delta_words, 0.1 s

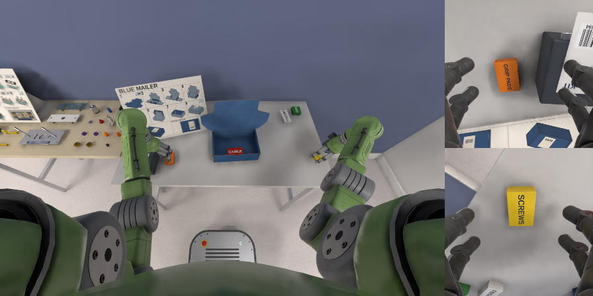R 508 732 428, -14 98 16, -77 0 -64, 95, tips 18 -56 147, 18 55 147, -18 56 147, -18 -56 146. L -302 670 368, 0 100 0, -100 0 -1, 97, tips 19 56 147, 18 -57 147, -18 -56 147, -18 56 147. Base. Head 0 58. Camera 788, 0 85 53, 100 0 0

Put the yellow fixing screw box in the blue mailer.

R down 19 near 4 tipaway 0 close 13t500508499i500491500m500492500r500509500 L right 0 open 1t500500500i500500500m500500500r500500500 B500500500 E499500
